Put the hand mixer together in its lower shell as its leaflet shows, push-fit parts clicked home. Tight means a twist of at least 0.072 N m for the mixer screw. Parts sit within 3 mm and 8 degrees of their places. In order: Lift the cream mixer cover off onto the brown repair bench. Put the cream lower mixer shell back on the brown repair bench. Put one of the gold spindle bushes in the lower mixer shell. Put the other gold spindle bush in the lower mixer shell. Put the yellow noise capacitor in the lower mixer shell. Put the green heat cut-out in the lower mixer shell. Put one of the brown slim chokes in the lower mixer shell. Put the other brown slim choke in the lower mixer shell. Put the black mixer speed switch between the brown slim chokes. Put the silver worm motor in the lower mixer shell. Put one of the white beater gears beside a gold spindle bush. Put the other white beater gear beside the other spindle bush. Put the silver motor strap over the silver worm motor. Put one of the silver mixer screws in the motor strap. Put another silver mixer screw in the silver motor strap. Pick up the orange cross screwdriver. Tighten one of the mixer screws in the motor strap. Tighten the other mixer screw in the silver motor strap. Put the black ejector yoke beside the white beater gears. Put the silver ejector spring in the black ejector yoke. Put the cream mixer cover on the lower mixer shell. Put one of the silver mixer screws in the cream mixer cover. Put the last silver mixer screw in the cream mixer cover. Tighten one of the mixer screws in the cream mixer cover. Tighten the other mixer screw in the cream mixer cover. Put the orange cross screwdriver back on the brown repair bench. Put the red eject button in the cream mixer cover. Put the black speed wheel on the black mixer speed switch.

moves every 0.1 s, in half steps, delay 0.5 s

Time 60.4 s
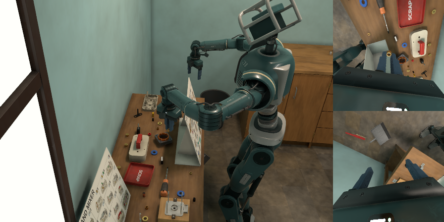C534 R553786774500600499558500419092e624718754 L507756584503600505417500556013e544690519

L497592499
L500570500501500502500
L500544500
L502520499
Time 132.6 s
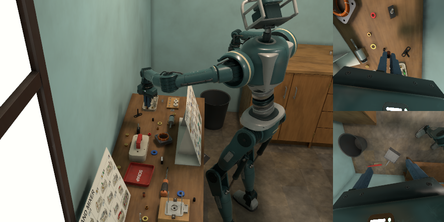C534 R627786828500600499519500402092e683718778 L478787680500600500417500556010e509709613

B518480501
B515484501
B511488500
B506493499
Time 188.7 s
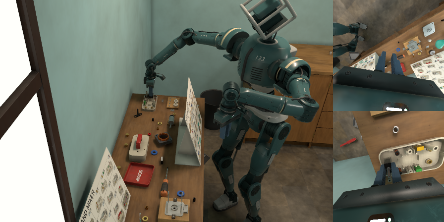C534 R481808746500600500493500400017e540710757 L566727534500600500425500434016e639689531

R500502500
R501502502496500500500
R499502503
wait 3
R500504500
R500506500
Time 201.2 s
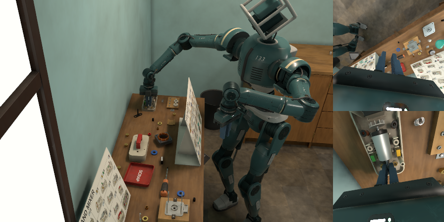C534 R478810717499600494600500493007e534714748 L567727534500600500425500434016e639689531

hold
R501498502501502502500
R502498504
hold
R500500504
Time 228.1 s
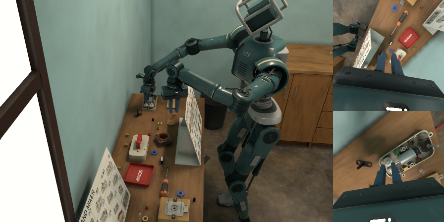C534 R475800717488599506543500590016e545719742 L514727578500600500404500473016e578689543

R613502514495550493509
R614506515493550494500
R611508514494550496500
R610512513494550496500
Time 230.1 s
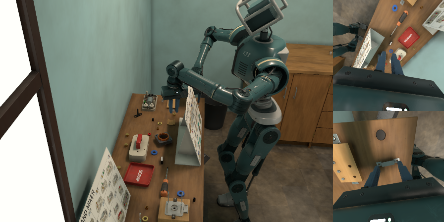C534 R550810727500600500600500506050e579716784 L514727578500600500404500473016e578689543

R501510502500504500500
R500520504500506500500
R499522503
R498516501
R500510500
R500508500500500500476
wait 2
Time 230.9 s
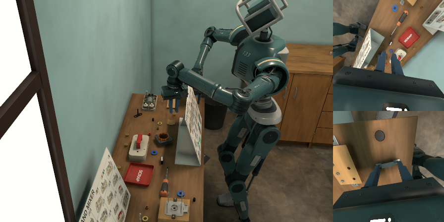C534 R550812728500600500600500504050e579717784 L514727578500600500404500473016e578689543

hold
hold
hold
R500486500
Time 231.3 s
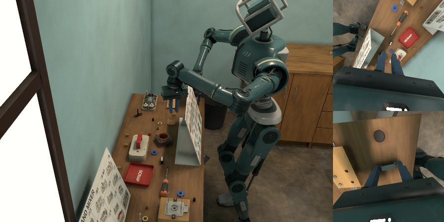C534 R550815728500600500600500504046e578719783 L514727578500600500404500473016e578689543

R498468501
R498450501
R491440500
R453450503500502500500
R415468507500504500500
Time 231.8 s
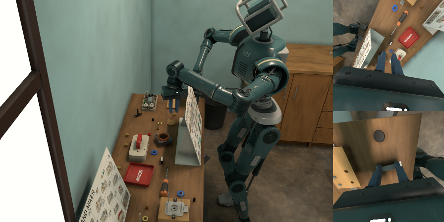C534 R550815728500600500600500504037e578719783 L514727578500600500404500473016e578689543

R394482507502504499500e453498473
R385492507502506499500e445500465
R383496508500506500500e445506459
R383498508501506502500e448508455
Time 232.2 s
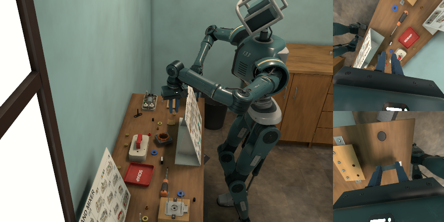C534 R549805728499600500600501504037e580714786 L514727578500600500404500473016e578689543

R385500507501506502500
R385502507501506502500
R390504507501506502500
R397506508501504502500
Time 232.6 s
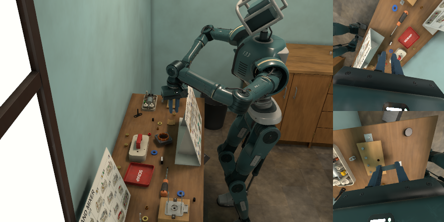C534 R527800729500600500600500500037e571713780 L514727578500600500404500473016e578689543

R414508507501504502500
R433512506
R458514503
R481514502
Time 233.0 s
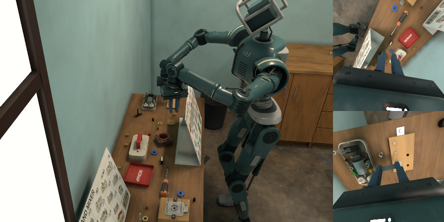C534 R502800730501600500600499495037e559716768 L514727578500600500404500473016e578688543

R492510501
R496506502501500502500
R498504501
hold
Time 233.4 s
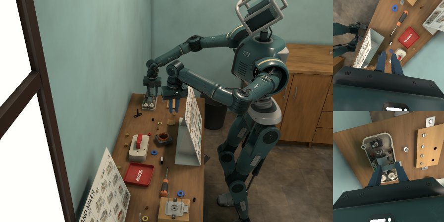C534 R483802732501600499600499492037e549720752 L514727578500600500404500473016e578688543

hold
hold
hold
hold
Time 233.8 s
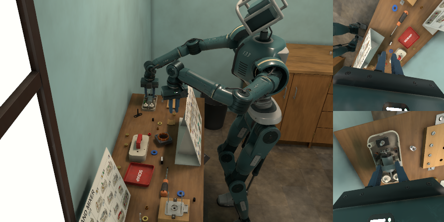C534 R480804732500600500600500492037e548722747 L514727578500600500404500473016e578688543

hold
R500502500
R500506500502500499500
R500508500
R500508500
R500510500
R500510500
R500508500
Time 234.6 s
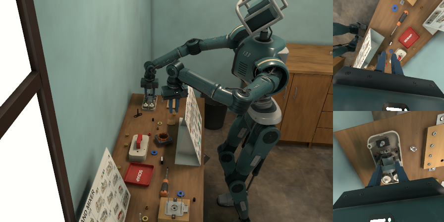C534 R480805732500600500600500492037e548722747 L514727578500600500404500473016e578688543

R500500500
hold
hold
hold
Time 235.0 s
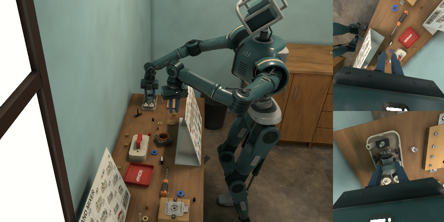C534 R480807732500600501600500492037e547723745 L514727578500600500404500473016e578688543

hold
hold
hold
R497500499501500502500
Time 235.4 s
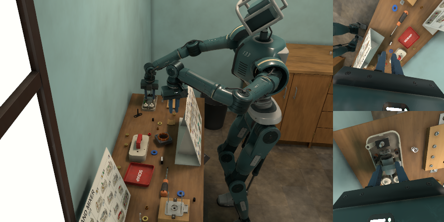C534 R480807732500600500600500492037e547723745 L514727578500600500404500473016e578689543

R497502499
hold
hold
R499500498
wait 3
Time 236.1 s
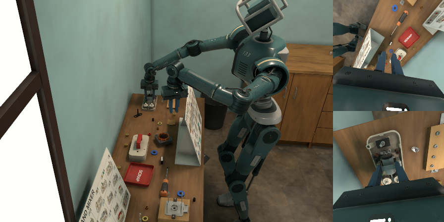C534 R479807732500600501600500492037e547723745 L514727578500600500404500473016e578688543

R499502498
R499506498
R502508499
R503508501
hold
R500500500
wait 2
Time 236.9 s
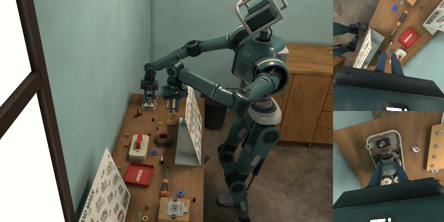C534 R479808732500600501600501492037e547724744 L514727578500600500404500473016e578688543

hold
hold
hold
R502502499499500503500
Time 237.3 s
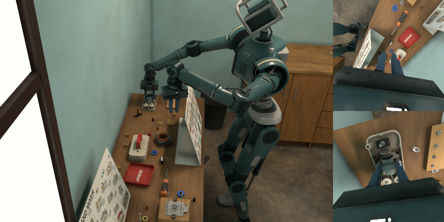C534 R479808732500600501600500492037e547724744 L514728578500600500404500473016e578688543

R504502498
hold
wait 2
R500502500500500500510
R500502500500500500505
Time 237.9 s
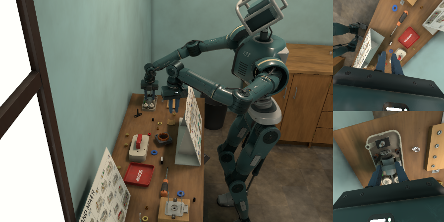C534 R479808732498600501600502492037e548723745 L514727578500600500404500473016e578688543

hold
R500502500
hold
hold
R500494500
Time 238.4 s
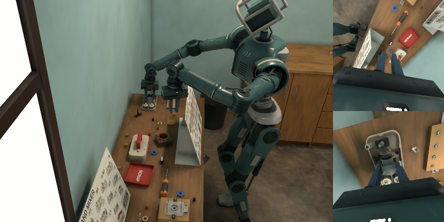C534 R480808732498600500600502492042e548723746 L514727578500600500404500473016e578688543

R500482500
R510470498500504500497
R531464491500510500500
R557468481500516500484
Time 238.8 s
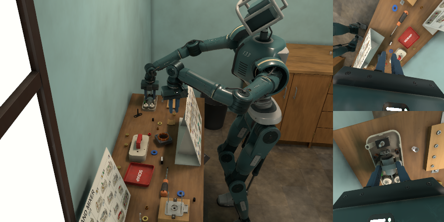C534 R480808732499600500600501492042e548723746 L514727578500600500404500473016e578688543

R582482473499524498500
R597498466499528498491
R598510465497528499500
R585522469497526499500
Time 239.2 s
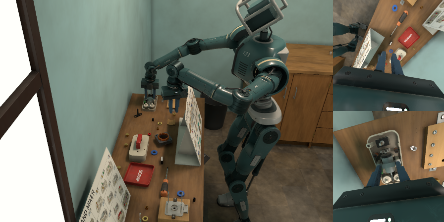C534 R481804731499600501600501491039e549721750 L514728578500600500404500473016e578689543

R563536479499520498500
R538538488499512498500
R515528494499506498500
R504518498499504498500
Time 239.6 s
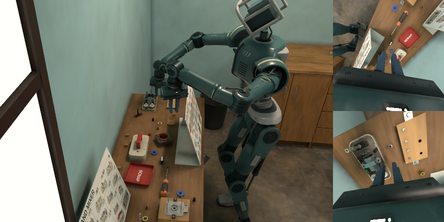C534 R497799726499600501597502475021e556717764 L514727578500600501404500473016e578688543

R500510500
hold
hold
hold
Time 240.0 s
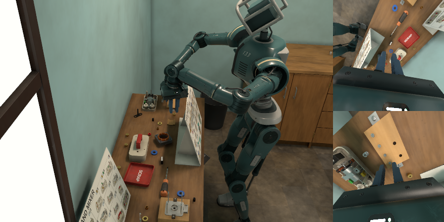C534 R511806721499600500592501460021e560719768 L514727578500600500404500473016e578688543

hold
hold
hold
R500502500
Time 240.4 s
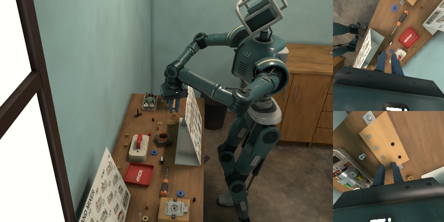C534 R512808721500600500591500459021e560721768 L514727578500600500404500473016e578688543

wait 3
R500508500
R500516500
R501516502
R499512503
R498510501
R500506500500500500479
